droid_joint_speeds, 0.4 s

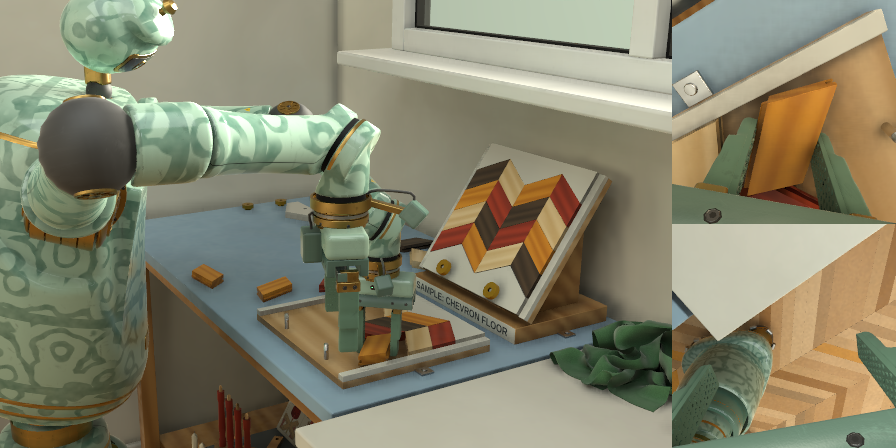R joints -4 115 20 118 142 -97 64, 417 -382 215, 0 0 -100, 0 -100 0, 110. L joints 106 -5 -113 69 126 -82 166, 521 -60 32, -1 0 -100, -95 33 1, 43. Torso joints 232. Base. Camera 280 -1358 628, 13 95 -29, 99 -13 0

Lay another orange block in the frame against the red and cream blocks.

[-0.01, 0.00, 0.00, 0.00, 0.00, 0.00, 0.00, 0.00, -0.02, -0.04, -0.05, -0.14, 0.05, 0.03, 0.24, 0.73, 0.000, 0.000, 0.000, 0.000]
